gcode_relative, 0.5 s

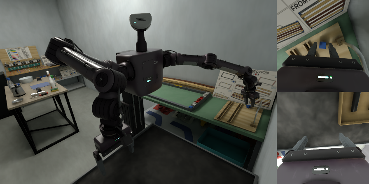R 387 -476 1042, 0 0 -100, 0 -100 0, 110. L 586 617 844, 13 21 -97, 85 -52 0, 40. Base. Camera 708 -632 1441, -69 60 -40, 68 72 -9

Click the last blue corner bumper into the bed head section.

T2 G91 G1 X0.0 Y-0.6 Z-6.9 A0.0 B0.0 C-0.2 S0.0
